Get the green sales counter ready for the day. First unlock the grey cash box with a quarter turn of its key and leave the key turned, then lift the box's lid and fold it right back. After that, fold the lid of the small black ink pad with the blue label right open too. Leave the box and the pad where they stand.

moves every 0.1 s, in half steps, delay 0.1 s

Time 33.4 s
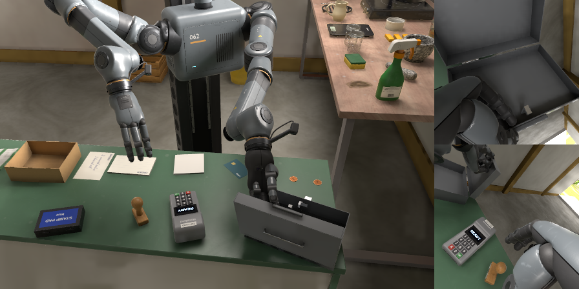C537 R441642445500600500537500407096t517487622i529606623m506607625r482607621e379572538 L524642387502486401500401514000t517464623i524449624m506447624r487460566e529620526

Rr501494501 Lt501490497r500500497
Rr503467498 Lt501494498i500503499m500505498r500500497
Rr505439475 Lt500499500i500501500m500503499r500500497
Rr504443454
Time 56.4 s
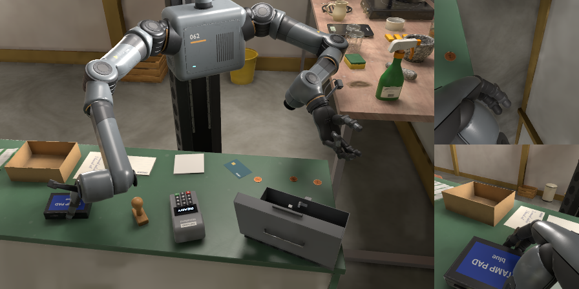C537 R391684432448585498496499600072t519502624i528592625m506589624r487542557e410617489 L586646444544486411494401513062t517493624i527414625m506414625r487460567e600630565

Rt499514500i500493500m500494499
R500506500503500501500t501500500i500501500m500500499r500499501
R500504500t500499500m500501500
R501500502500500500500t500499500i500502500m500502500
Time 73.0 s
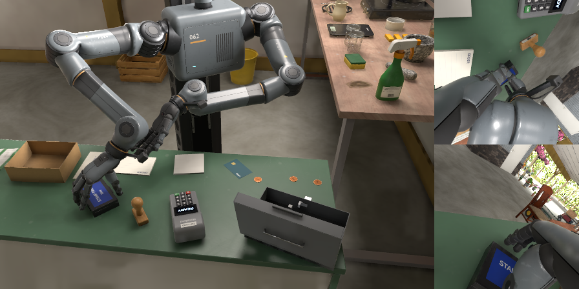C537 R408684436487599491418484445095t517491623i529603625m506602624r482603621e378603514 L438645469430460441531409526028t558397574i533358596m506347601r478356597e559646537

R500508500
R500508500
R500508500
R500506500
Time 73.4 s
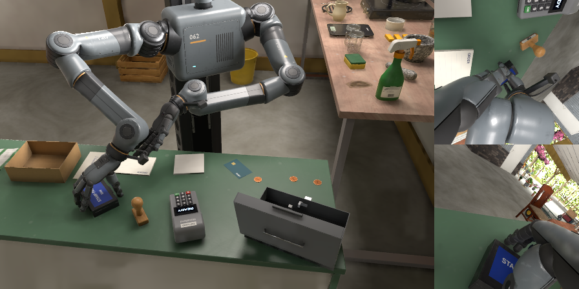C537 R408686436487599491418484446095t517490623i529603625m506602624r482603621e378604514 L438645469430460441531409526028t558397574i533358596m506347601r478356597e559646537

R500500500
Rt500501500
hold
R501500502
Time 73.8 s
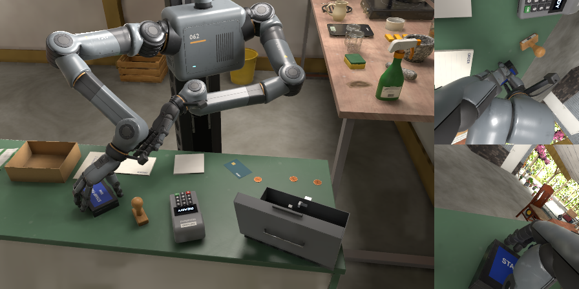C537 R408686436487599491418484445095t517490623i529603625m506602624r482603621e378604514 L438645469430460441531409526028t558397574i533358596m506347601r478356597e559646537

hold
R500500500
hold
R499500498499502503500t499501500
Rt500507501i500497500m500496500r500496500
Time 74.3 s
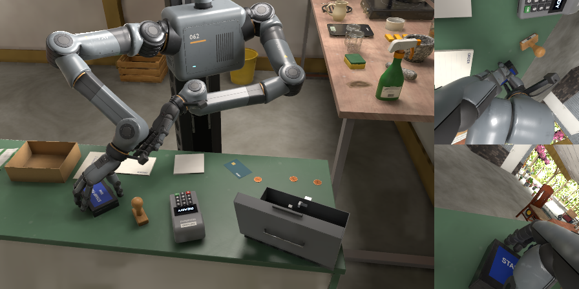C537 R408686436486599491417484446095t517490623i529603625m506602624r482603621e378604514 L438645469430460441531409526028t558397574i533358596m506347601r478356597e559646537

Rt500509501i500495500m500495500r500495500
Rm500495500r501494500
Rt500507500i500496499m500495500r501494500
Rt500506500i500495500m500495500r501494500
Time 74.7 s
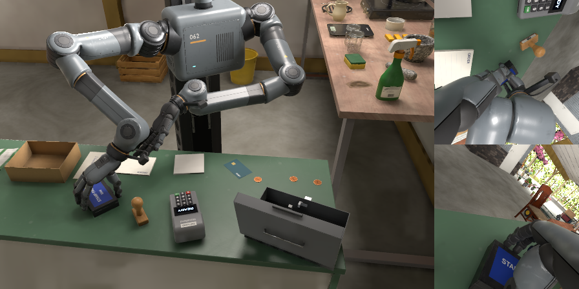C537 R408685436486599491417483446083t517497623i528597625m506597624r483596621e378604514 L438645469430460441531409526028t558397574i533358596m506347601r478356597e559646537

Rt500506500i500495500m500495500r501494500
Rt500508500i499494500m500495500r501494500
Rt500503500i499495500m500495500r500499500
Ri499495500m500495500
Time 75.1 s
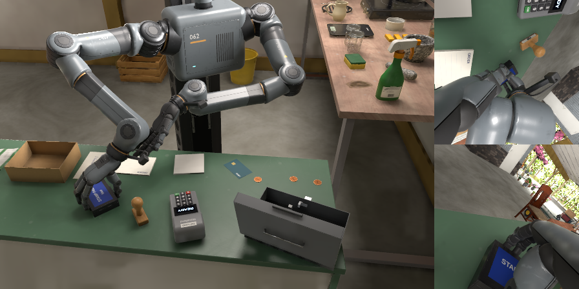C537 R408685436486599491417483446074t517500623i528590624m506591624r483592621e378604514 L438645469430460441531409526028t558397574i533358596m506347601r478356597e559646537

Rt500511501m500498500r500498500
Rt501524500i499489501m500495500r500496500
Rt502536497i499483500m500492499r500495500
Rt502537496i499482499m500491499r500494501
Ri499481499m500490499
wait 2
R501502502499494503500r500495500 L494506496503502501500
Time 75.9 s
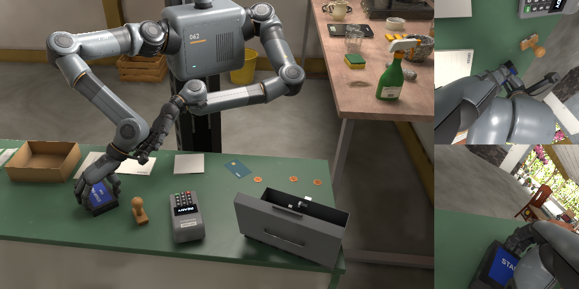C537 R408685436486599491417483446071t517503623i527590625m506591624r483592621e378604514 L438645469430460441531409526028t558397574i533358596m506347601r478356597e559646537

R501500502498488501500 L487512492506504504500
R501500504500482500500 L477518489509508507500
R503500503500480500500 L470524487512512509500
R503500503498478501500 L469528483514512510500
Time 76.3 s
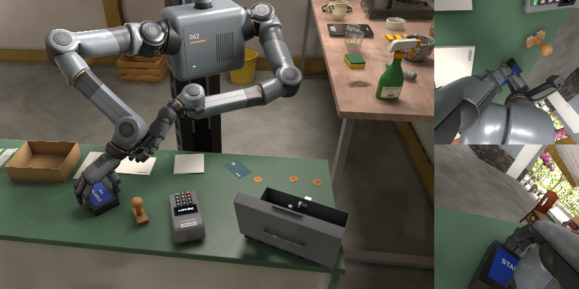C537 R408685437487599489424483437071t517503624i527590625m506591624r483592621e376602517 L433649467429460442537409519028t558397574i533358596m506347601r478356597e555647537

R503500503498478501500 L469528483514512510500
R501500504500480500500 L469526483512512511500
R501502504500480500500 L469526483512512509500
R503502503500484500500 L471526483511510507500
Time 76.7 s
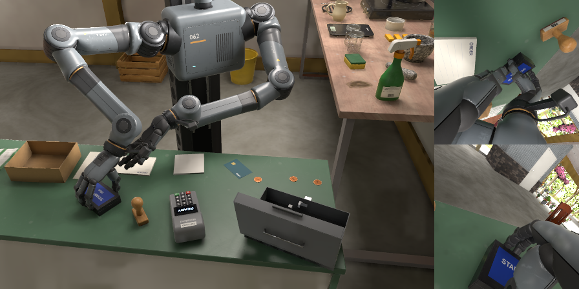C537 R409685437489599487435483426071t517503624i527590625m506591624r483592621e375600520 L426655463427459445545411506028t558397574i533358596m506347601r478356597e548649536

R501504502500490500500 L477522483511508507500
R501506502 L482520479508506506500
L488516477505504502500
R500510500 L490514476503504501500
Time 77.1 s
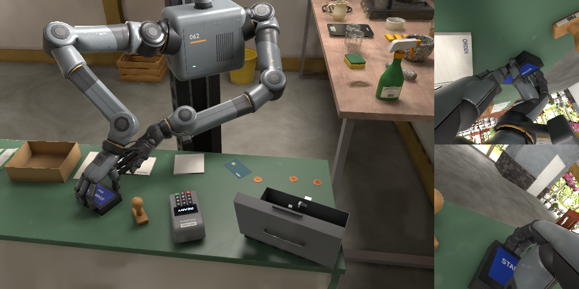C537 R409685438490599487438483423071t517503623i528590625m506591624r483592621e374599521 L422659459426460446549413499028t558397574i533358596m506347601r478356597e541649535

L490514476503504501500
L490516476504502501500
L490514476505502502500
L491510480
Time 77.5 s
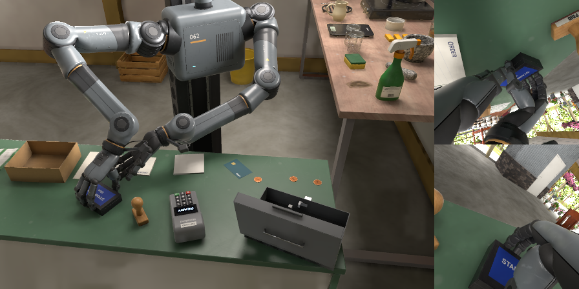C537 R409685437490599487438483423071t516503623i528590625m506591624r483592621e374599521 L420662454426460447550414496028t558397574i533358596m506347601r478356597e536647535

L494508487503502501500
L497504492
L501502496
hold
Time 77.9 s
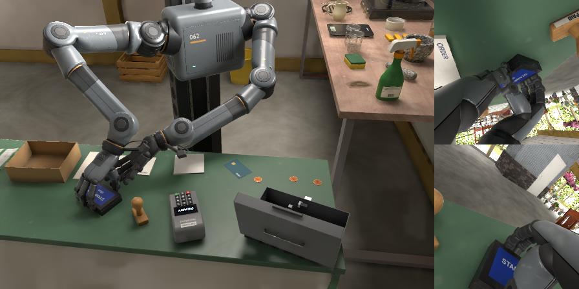C537 R409685437490599487438484423071t516503623i528590625m506591624r483592621e374599521 L419663452425460447551414494028t558397574i533358596m506347601r478356597e534647534

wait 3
L499502498
hold
L499502498
hold
hold
R498512501 L499504496
R498514501500500500500 L498508494e497496499
R498516501502500499500 L498510494e497496499
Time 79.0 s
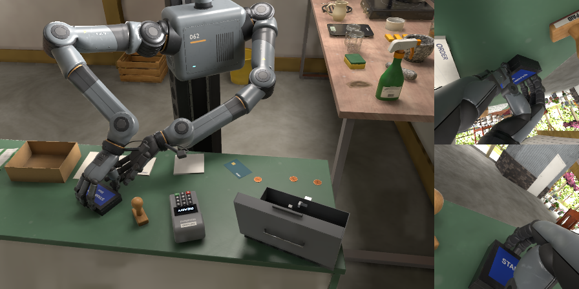C537 R409685437490599487438484423071t516503623i528590625m506591624r483592621e374599521 L419664452425460447551414494028t558397574i533358596m506347601r478356597e533646534

L498510494e494500500
Le496500501
R498516501
L497502499
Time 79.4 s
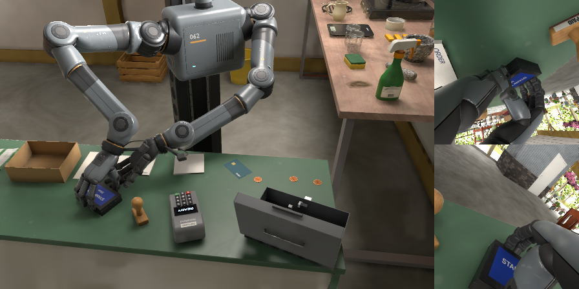C537 R409686437491599487438484423071t516503623i528590625m506591624r483592621e374599521 L419665451425460447551414494028t558397574i533358596m506347601r478356597e532646534

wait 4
L499502496
hold
Rt503534496r500494500
hold
hold
L499504498
L499508498500498500500
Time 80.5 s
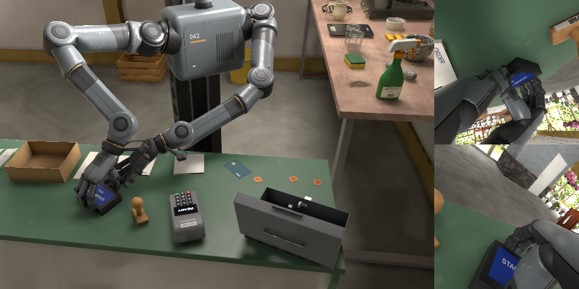C537 R409686437491599487439484423071t516503623i528590625m506591624r483592621e374599521 L419665451425460447550414494028t558397574i533358596m506347601r478356597e532646534

L499512498
L499512498
L499510498e501496497
L499510496e503494497
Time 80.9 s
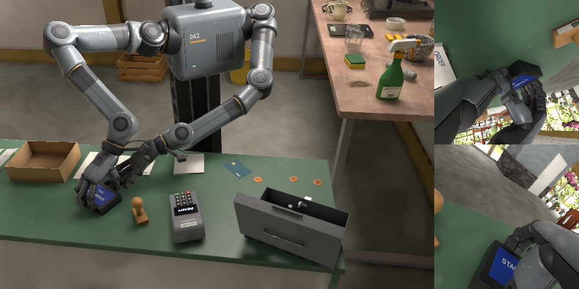C537 R409686437491599487439484423071t517503623i528590625m506591624r483592621e374599521 L419667452426459446551414495027t558397574i533359598m506347602r478356597e532647535

L499510496i500499499e499498498
R499502498500500500500 L499500496
Lm500498498
R499504496 Li500497497
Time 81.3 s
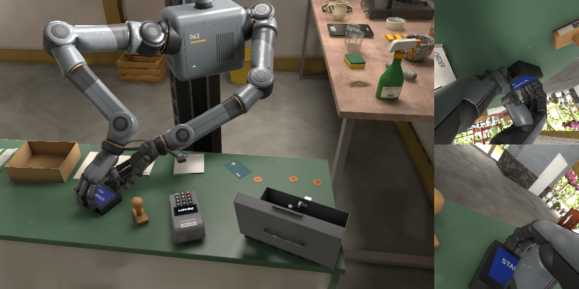C537 R409685437491599487439484423071t517503623i528590625m506591624r483592621e374599522 L419667451426460446551414495027t558397574i533359598m506348602r478356597e532647534

Lm500498498
Li500497497
Li500497496
Lm500498498
L502500499
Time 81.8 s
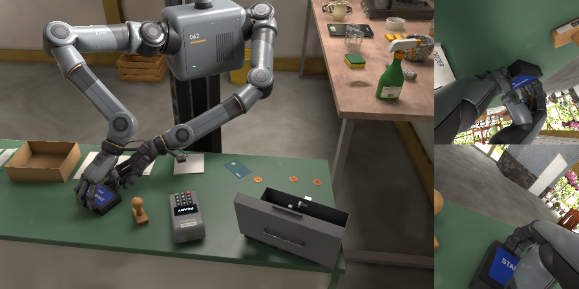C537 R409685437491599487439484423071t517503623i528590625m506591624r483592621e374599521 L419666451426459446551414495028t558397574i533358597m506347602r478356597e532647534

L499498496501502497500i500497496m500499498
L498500494m500501500
L495500493499500498500i500498498m500500499
L495502493m500501500
